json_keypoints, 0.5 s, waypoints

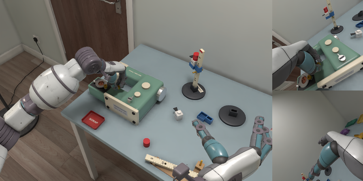R 710 -155 450, 87 47 -15, 49 -86 13, 119, tips 21 -14 152, 30 130 154, 6 130 155. L 911 374 120, 2 0 -100, -100 7 -2, 6, tips 22 -43 153, 34 -71 155, 9 -69 154. Base. Camera 314 -179 931, 55 41 -72, 58 -82 -2
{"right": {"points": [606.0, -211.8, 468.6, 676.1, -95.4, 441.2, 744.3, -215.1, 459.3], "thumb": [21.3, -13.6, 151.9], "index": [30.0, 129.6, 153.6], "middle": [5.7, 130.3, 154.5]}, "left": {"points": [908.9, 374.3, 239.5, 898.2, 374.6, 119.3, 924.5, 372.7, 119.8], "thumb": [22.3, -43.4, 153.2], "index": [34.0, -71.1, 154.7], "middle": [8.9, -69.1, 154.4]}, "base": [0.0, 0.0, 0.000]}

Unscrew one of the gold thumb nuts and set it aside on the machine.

{"right": {"points": [606.0, -211.7, 468.7, 676.0, -95.2, 441.2, 744.3, -214.9, 459.4]}, "left": {"points": [909.4, 367.6, 212.5, 901.9, 367.8, 92.4, 921.8, 365.9, 92.8], "thumb": [22.1, -46.3, 152.2], "index": [33.9, -69.1, 154.3], "middle": [8.9, -68.3, 153.5]}}
